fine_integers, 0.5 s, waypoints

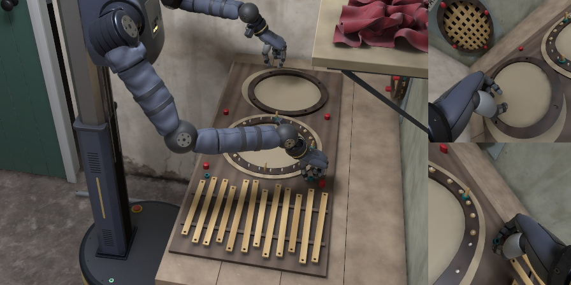R 629 -131 27, 0 0 -100, 93 37 0, 6, tips 15 31 125, 16 62 126, 6 43 75, -10 40 66, -22 39 60. L 468 362 124, 0 0 -100, -100 6 0, 12, tips 15 -28 124, 15 -66 126, 6 -44 74, -10 -40 66, -21 -39 60. Base. Camera 541 -1525 1285, -12 76 -63, 99 15 -1
62867,-13118,2724,17569,26027,34,640,1493,3116,12476,1551,6171,12555,611,4341,7454,-1012,4003,6642,-2165,3922,5993,46773,36233,12445,-21571,22822,36,1175,1516,-2821,12433,1540,-6600,12594,642,-4393,7394,-986,-4049,6621,-2139,-3893,5954,0,0,0

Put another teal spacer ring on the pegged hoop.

62540,-13137,4291,17453,26100,33,0,1584,4317,12123,1744,5004,12207,610,4341,7155,-1012,4003,6342,-2064,3922,5693,46784,36242,12451,-21569,22821,37,1186,1498,-2807,12434,1500,-6617,12586,633,-4415,7358,-990,-4053,6561,-2064,-3904,5900,-9,0,-3
